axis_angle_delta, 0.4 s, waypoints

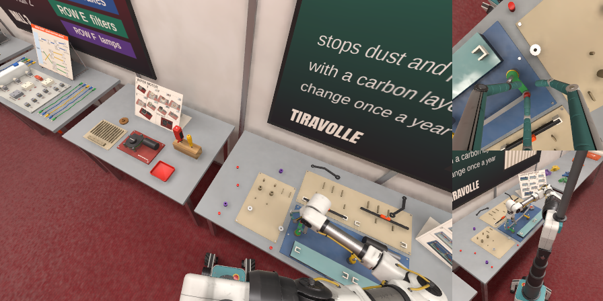R 372 -346 58, 1 -1 -100, 100 5 1, 35, tips 0 -22 199, 23 13 199, -22 12 197. Base. Camera 44 0 1180, 55 8 -83, 13 -99 0

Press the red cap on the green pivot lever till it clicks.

position: -0.4 0.2 -0.3; rotation: 0.72 0.69 0.02 0.9; gripper: 4.6; thumb: 0.0 -1.2 0.2; index: 0.0 0.0 0.0; middle: -0.3 0.4 0.4
base: 0.0 0.0 0.0
